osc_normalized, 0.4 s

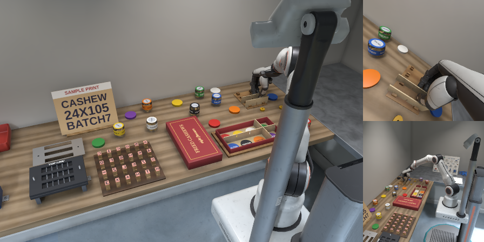R 707 -335 40, 0 0 -100, 100 1 0, 14, tips 21 49 176, 34 84 178, 9 84 178, -14 57 94, -31 55 84. Camera -435 537 914, 74 -29 -61, -35 -93 1

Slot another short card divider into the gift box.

[0.000, 0.000, 0.006, 0.000, 0.000, 0.000, 0.92, 0.000, 0.023, 0.006, -0.001, -0.039, 0.000, 0.000, -0.025, 0.006, 0.000, 0.000, 0.000, 0.000, 0.000, 0.000]
